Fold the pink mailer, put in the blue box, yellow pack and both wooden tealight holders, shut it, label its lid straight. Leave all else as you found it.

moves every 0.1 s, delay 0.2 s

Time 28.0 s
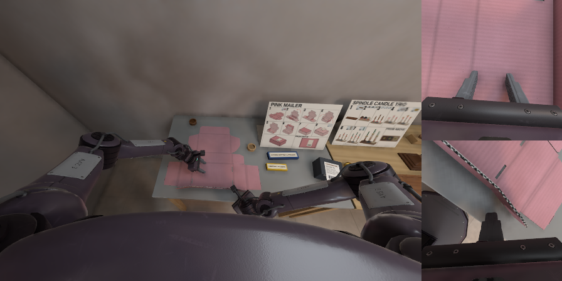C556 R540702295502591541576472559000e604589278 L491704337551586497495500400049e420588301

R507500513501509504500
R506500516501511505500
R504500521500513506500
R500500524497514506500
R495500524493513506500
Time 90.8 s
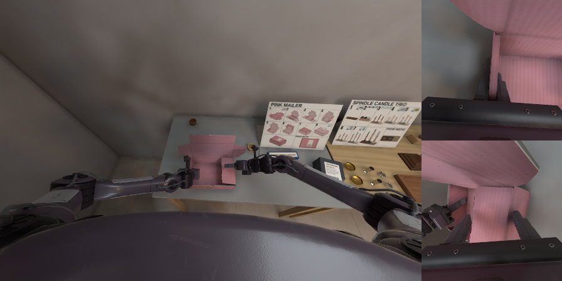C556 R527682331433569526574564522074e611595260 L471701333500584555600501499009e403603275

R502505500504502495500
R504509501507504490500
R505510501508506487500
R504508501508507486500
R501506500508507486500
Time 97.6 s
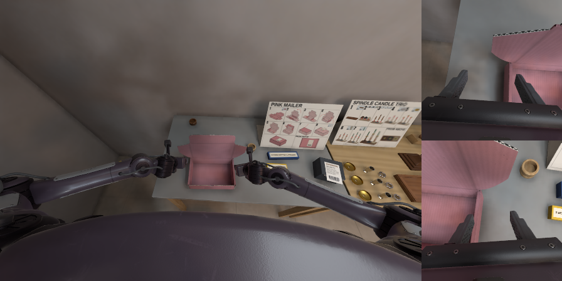C556 R542675329495585552598495517064e615594252 L457667333502584554600500497085e382584266

R531490494494484495500 L459468508496501500500
R532490495495484495500 L469474512496501501500
R532490495495484495500 L486484520496501501500
R532490495495484495500 L506496528496501500500
R533490496495484495500 L522506535496501500500
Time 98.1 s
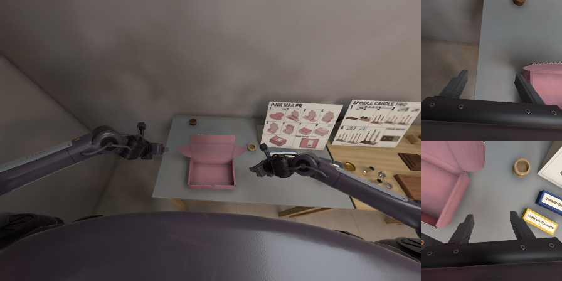C556 R559669326489591541587489548064e624581249 L435650339502588548600500495085e374568261

R533491495495483495500 L531511537497501501500
R532490495495484495500 L534512538497501501500e537524543
R532490493495484495500 L534512537496501500500
R533489493495484495500 L533511537497501500500
R532489494495484495500 L532511536497501501500
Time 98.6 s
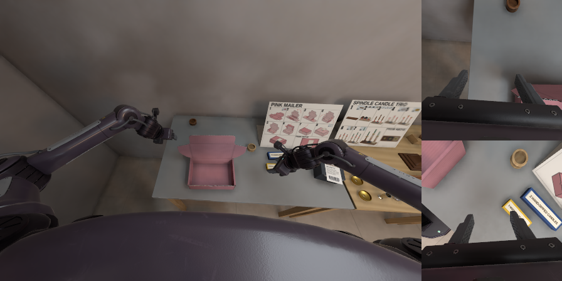C556 R579663323487596527564487576064e628570246 L445652358503591541600500493085e388581279

R532489495495484494500 L532511537497501501500
R532490494494484494500 L526509530498501500500
R532490494494484495500 L512504514499501500500
R531488494495484495500
R530487493496484495500
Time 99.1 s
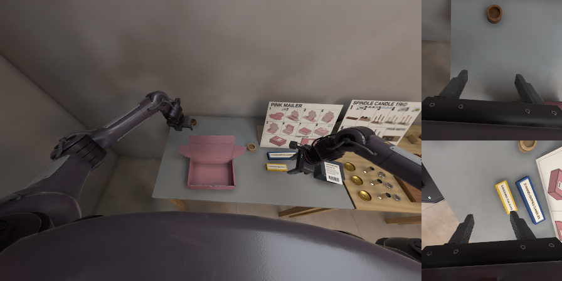C556 R597657320491599513536491593064e629564245 L462658379503594534600500490085e411586297

R531488493495484494500
R532489495495484494500
R526491497496487496500
R512496498498494498500
R501499498
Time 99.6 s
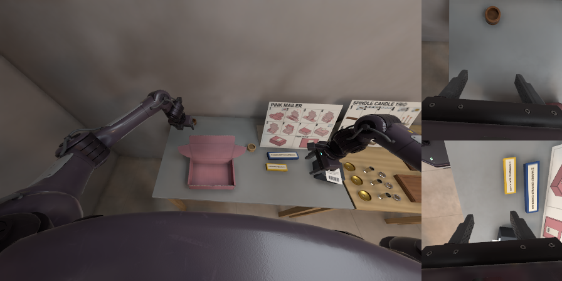C556 R616651318498600502504498600064e629562246 L463658380503594534599500490085e412586298

R498499498
hold
hold
hold
R499499498 L499500499
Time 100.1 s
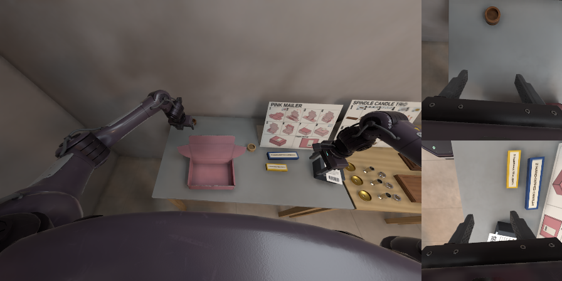C556 R619650317500600500499500600064e629562246 L463658379503594534599500490085e412586298

hold
L498499498
hold
hold
hold
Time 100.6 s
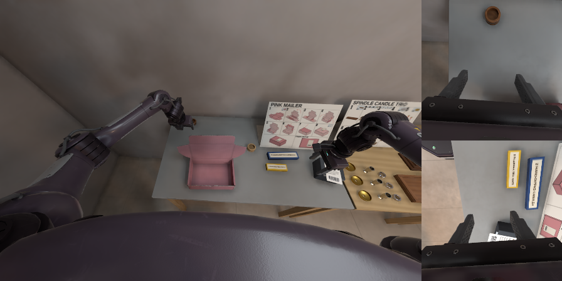C556 R619650317500600500499500600064e629562246 L463658379503594534599500490085e412586298

B504500500
B512500500
B522500500
B530500500
B536500500
L499501501 B540500500
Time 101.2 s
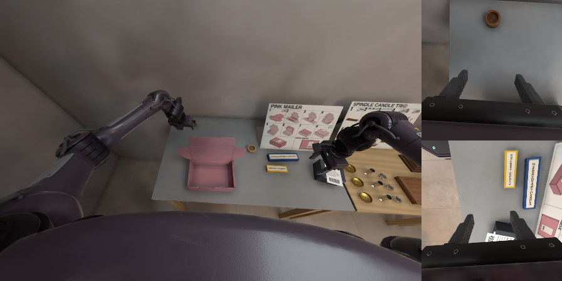C556 R619650318500600501499499600064e629562249 L463658381503594534599500490085e412586300

B542500500
B541500500
B538500500
B533500500
B527500500
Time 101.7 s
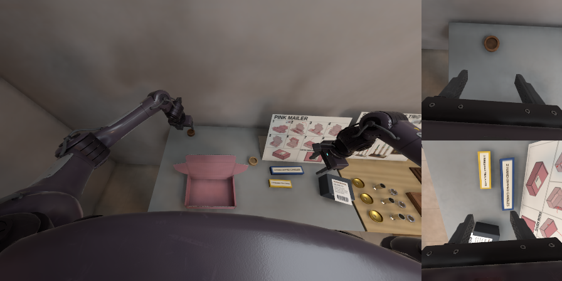C556 R619650316500600500499500600064e629562245 L463659379503594534599500490085e412586297

B519500500
B510500500
hold
hold
hold
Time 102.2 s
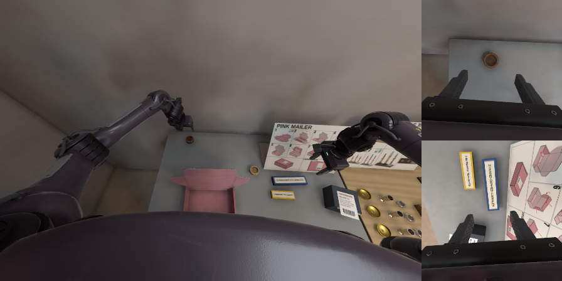C557 R619650315500600500499500600064e629561244 L463659378503594534599500490085e411586296

hold
hold
hold
hold
hold
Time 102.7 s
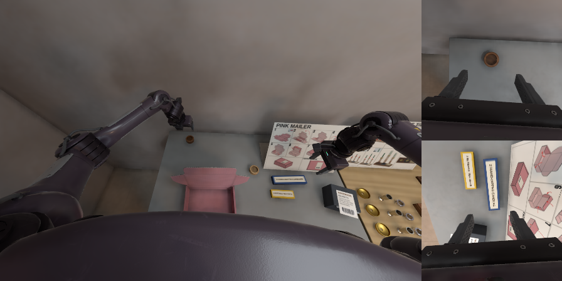C556 R619650317500600500499500600064e629562247 L463658380503594534600500490085e412586298

hold
hold
R499501499 L499501499
R499508500e499511504 L499508500e503508502
R499516500e499520503 L499516499e503517502
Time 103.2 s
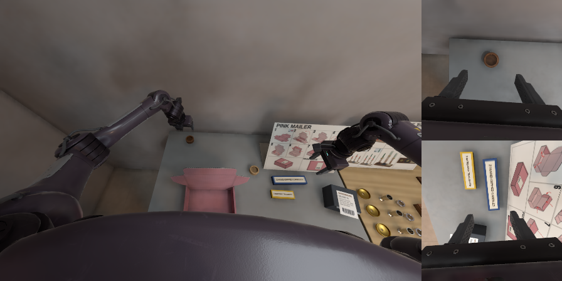C556 R619650317500600500499500600064e629562246 L463658379503594534599500490085e412586298

R498521499e499525503 L499522499e503522501
R499525498e499525503 L499525499e503522501
R499523498e499524503 L499523498e503521501
R499518499e499522503 L499519498e503520501
R499516499e499521503 L499517499e503519502
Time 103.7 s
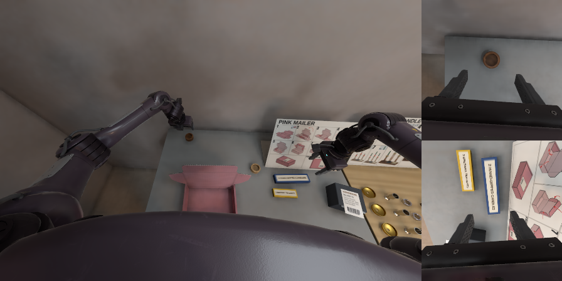C556 R619651317500600500499500600064e629563246 L463660379503594534599500490085e412586298

R499517499e499522503 L499517499e502519502
R499513499e500520502 L499513499e502517503
hold
hold
hold
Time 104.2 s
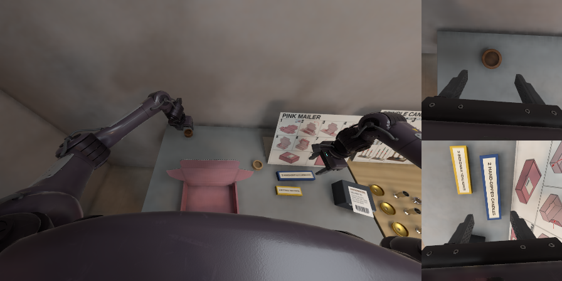C556 R619650317500600500499500600064e629562246 L463659379503594534600500490085e412586298

hold
hold
R494520499
R489541499 L499500499
R488548500
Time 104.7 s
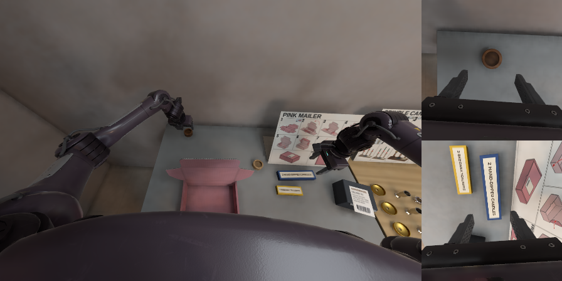C556 R619650317500600500499500600064e629562246 L463658379503594534600500490085e412586298

R489546500
R492546498
R496544498
R498532499
R499517499
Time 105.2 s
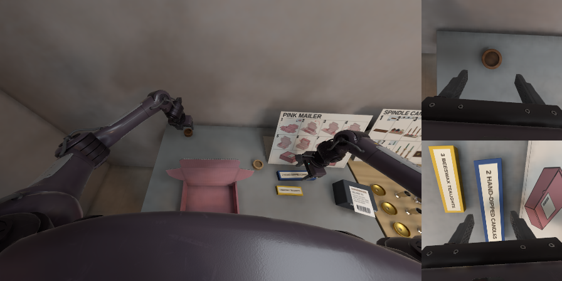C556 R614675317500600500499500600064e625573251 L463658379503594534599500490085e412586298

R499506499
R499501498
hold
R500499499500500500469
hold
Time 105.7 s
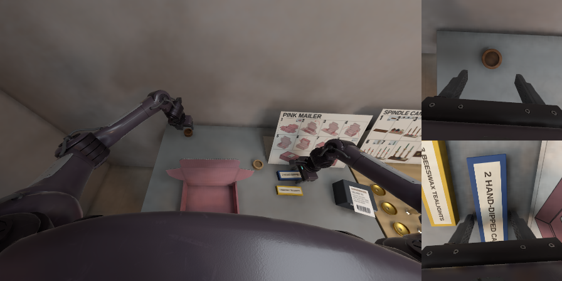C556 R613685317500600500499500600064e623578253 L463658379503594534599500490085e412586298

hold
hold
hold
hold
hold
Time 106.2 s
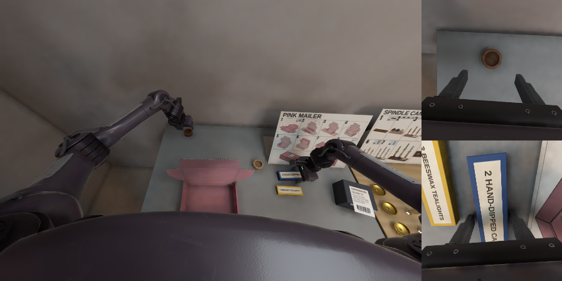C556 R614685317500600500499500600062e623578253 L463658379503594534599500490085e412586298

hold
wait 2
R499476499
R498454499
R497447498
R493451496
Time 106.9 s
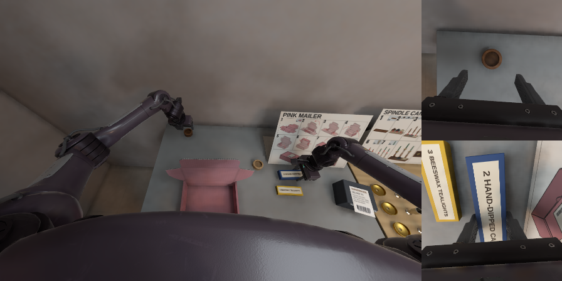C556 R613681317500600500499500600046e624576252 L463658379503594534599500490085e412586298

R482462490
R470475483
R461484478
R455489476
R453490475
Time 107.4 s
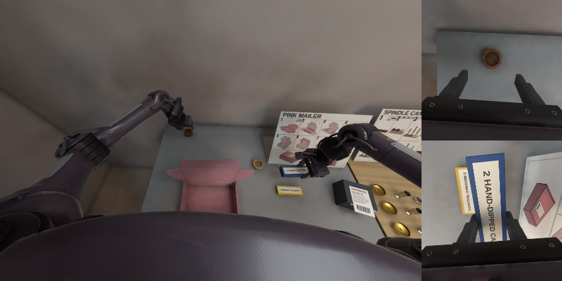C556 R604658312500600500499500600046e628566246 L463658379503594534599500490085e412586298

R454491474
R454491474
R454491475e495508515
R454491475e493505523
R454490476500501500500e492505528
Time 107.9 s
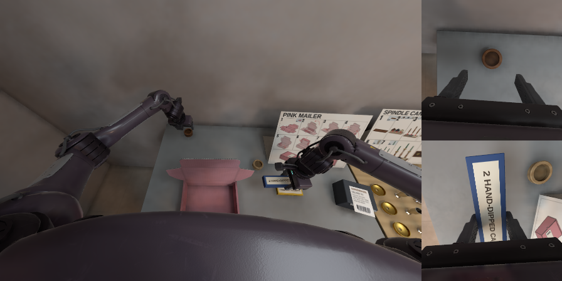C556 R578653298500600500499500600046e628567246 L463658379503594534599500490085e412586298

R453490475e488502537
R453491475e482497548
R453495479499500500500e475497556
R453501483e465499559
R451507489e456501559
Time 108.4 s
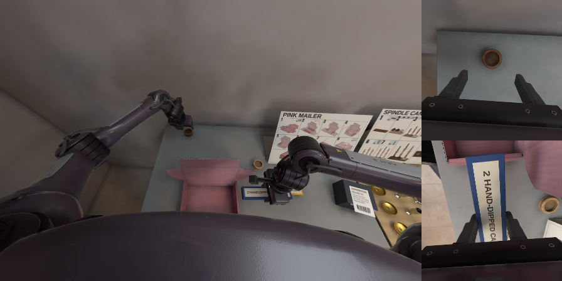C556 R553648285500600501500499600046e623567264 L463658380503594534599500490085e412586298

R450511493e447497557
R449513495e440494551
R449513495e436491543
R449513494e433488535
R449513495500501501500e436491525
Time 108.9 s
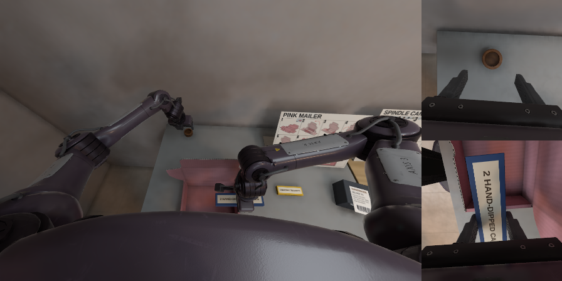C556 R526654280501600500500500600046e597566295 L463659379503594534600500490085e412586298

R450513495e436494515
R454512495e445501507
R472507496
hold
hold
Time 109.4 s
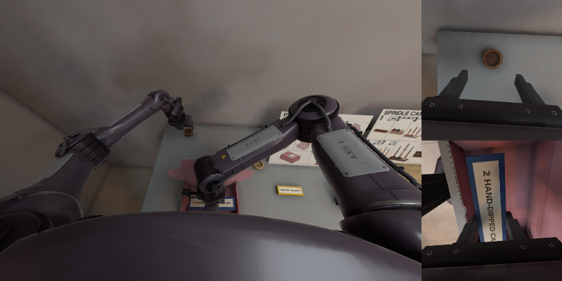C556 R500661278501600499501501600046e561563308 L463658379503594534600500490085e413586298

hold
hold
hold
R500499499
hold
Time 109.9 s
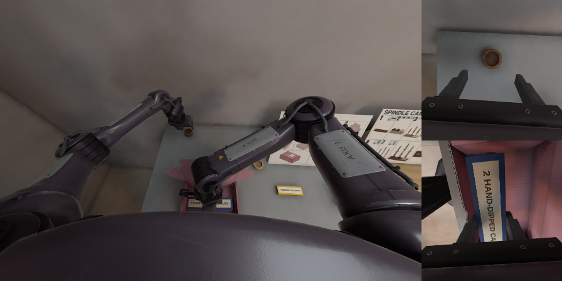C556 R499662278500600499501501600046e559564308 L463658379503594534599500490085e412586298

R502499499
hold
hold
hold
R501518499
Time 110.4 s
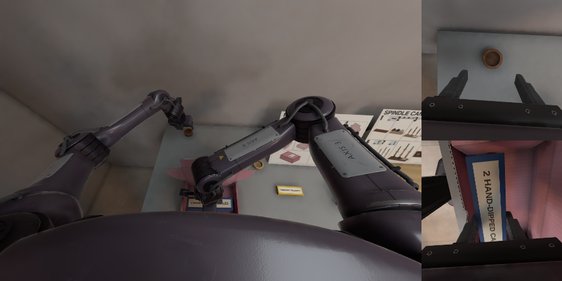C556 R499661278500600499501501600046e560563308 L463658379503594534600500490085e413586298

R502537499501500499500
R502543499
R501540499
R501528499e498512496
R501515499
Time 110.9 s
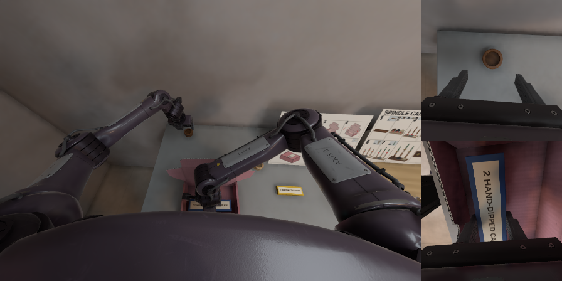C556 R499677278501600500501500600046e558571306 L463658379503594534600500490085e413586298

R501506499
R500502498500500501514
R501500499
hold
hold
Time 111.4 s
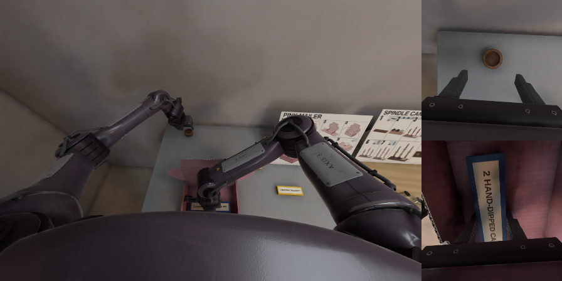C556 R499684278500600500501500600046e557576305 L463659379503594534599500490085e413586298

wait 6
R501500499
hold
hold
hold
R501477499
R502455499500500500497
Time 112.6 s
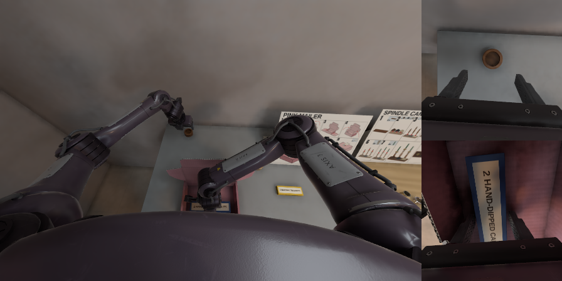C556 R500684278500600500501500600060e557576305 L463659379503594534599500490085e413586298

R504451499e507471508
R508456499
R520468501500500501500
R534482501500500503500
R545492501500500504500
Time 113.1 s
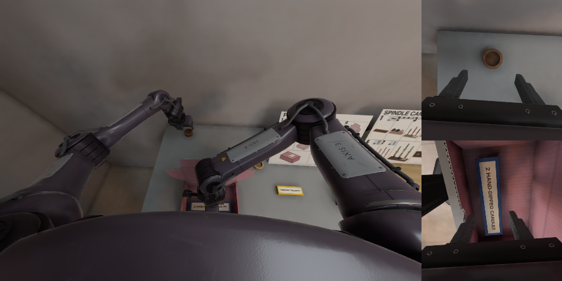C556 R502663278500600500501500600057e561565308 L463658379503594534599500490085e413586298

R550496502500501504500
R550498501500501505500e570485472
R550499501500500505500e569484461
R550499501500500504500e568486451
R549498502500501504500e561486442
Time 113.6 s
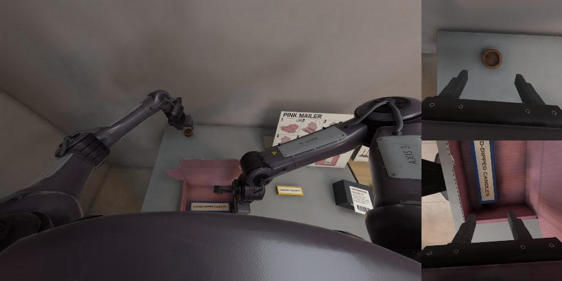C556 R524659280492600500502500600057e593557299 L463658379503594534599500490085e412586298

R548498502500501504500
R548499502500501505500
R547499503501501505500e535504418
R548499506501500504500e521509424
R549500509500500504500e511504440
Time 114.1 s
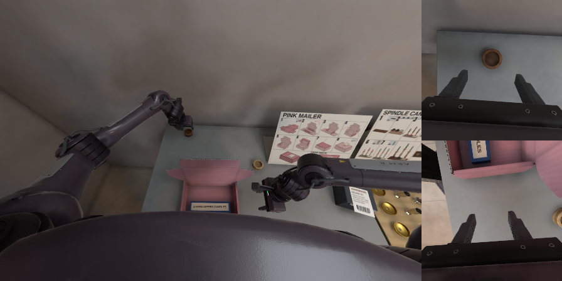C556 R554659282482598501504500600057e625551265 L463659379503594534599500490085e412586298

R548499512500501504500
R548499514500501504500
R547499515500501504500
R547499514500501504500
R547499514501500504500
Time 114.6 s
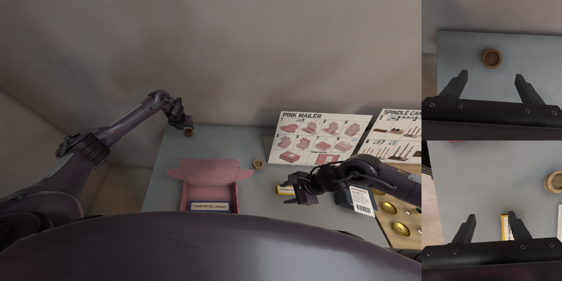C556 R581658289474596501505500600057e631552234 L463658380503594534599500490085e412586298

R547499513501500504500
R544499512500501504500
R527499508
R508499502
hold
